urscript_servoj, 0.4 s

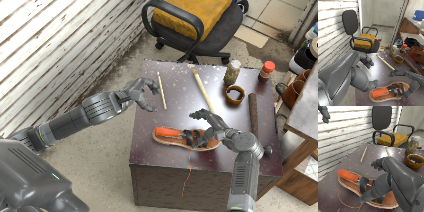R joints 61 20 -44 52 96 -57 -22, 631 -64 59, -29 58 -76, 84 54 9, 96, tips 15 -9 124, 21 103 125, 4 103 125, -13 103 122, -28 101 104. L joints 44 18 -35 118 5 -85 85, 576 65 214, 39 -52 -76, -86 -51 -8, 44, tips 15 -17 124, 23 -76 126, 7 -76 125, -10 -40 66, -22 -39 59. Torso joints 155. Camera 133 -204 1044, 45 26 -86, 55 -84 3
servoj([1.0626, 0.3426, -0.7636, 0.8993, 1.6705, -1.0014, -0.3771]) # right
rq_move(0) # right
set_thumb([0.015, -0.009, 0.124]) # right
set_index([0.021, 0.103, 0.125]) # right
set_middle([0.004, 0.103, 0.125]) # right
set_ring([-0.013, 0.103, 0.122]) # right
set_little([-0.028, 0.101, 0.104]) # right
servoj([0.7681, 0.3100, -0.6072, 2.0654, 0.0852, -1.4836, 1.4842]) # left
rq_move(138) # left
set_thumb([0.015, -0.017, 0.124]) # left
set_index([0.023, -0.076, 0.126]) # left
set_middle([0.007, -0.076, 0.125]) # left
set_ring([-0.010, -0.040, 0.066]) # left
set_little([-0.022, -0.039, 0.059]) # left
set_torso([0.155])

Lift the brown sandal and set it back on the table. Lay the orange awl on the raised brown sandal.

servoj([1.1395, 0.4122, -0.7446, 1.0020, 1.6583, -1.0884, -0.2435]) # right
set_ring([-0.012, 0.103, 0.122]) # right
rq_move(139) # left
set_index([0.023, -0.076, 0.125]) # left
set_ring([-0.010, -0.040, 0.065]) # left
set_little([-0.021, -0.039, 0.059]) # left
